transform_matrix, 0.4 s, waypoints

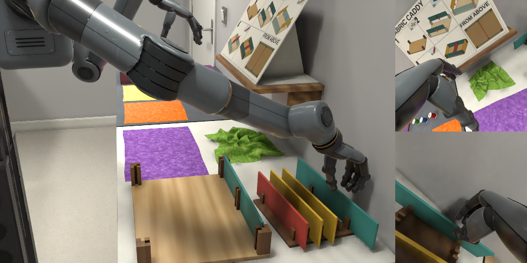R 710 -349 921, 5 0 -100, 100 6 5, 17, tips 17 30 124, 25 64 125, 6 63 125, -14 64 121. L 447 176 1183, 0 0 -100, -100 0 0, 96, tips 17 13 122, 29 -106 123, 6 -107 125, -18 -107 121. Base. Camera 144 -1085 1416, 25 89 -38, 96 -27 0
right matrix: -0.057 0.997 0.051 0.710 0.998 0.057 0.003 -0.349 0.000 0.051 -0.999 0.921; gripper: 0.017; thumb: 0.017 0.030 0.124; index: 0.025 0.064 0.125; middle: 0.006 0.063 0.125; ring: -0.014 0.064 0.121
left matrix: 0.000 -1.000 0.001 0.447 -1.000 0.000 0.000 0.176 0.000 -0.001 -1.000 1.183; gripper: 0.096; thumb: 0.017 0.013 0.122; index: 0.029 -0.106 0.123; middle: 0.006 -0.107 0.125; ring: -0.018 -0.107 0.121
base: 0.000 0.000 0.000

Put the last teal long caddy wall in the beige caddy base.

right matrix: -0.069 0.996 0.051 0.713 0.998 0.069 0.005 -0.349 0.002 0.051 -0.999 0.894; thumb: 0.017 0.029 0.124
left matrix: 0.000 -1.000 0.000 0.447 -1.000 0.000 0.000 0.176 0.000 0.000 -1.000 1.183
